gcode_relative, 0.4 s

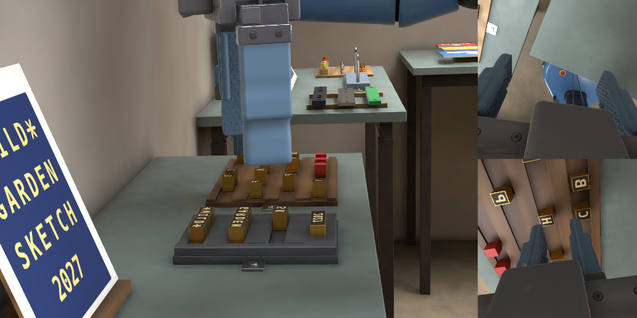R 456 -358 887, 1 1 -100, 97 -26 0, 28. L 550 265 1028, 0 0 -100, 0 -100 0, 94. Base. Camera 630 779 1125, -13 -97 -22, -99 14 -5

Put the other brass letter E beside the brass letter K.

T1 G91 G1 X-2.2 Y-91.5 Z-1.9
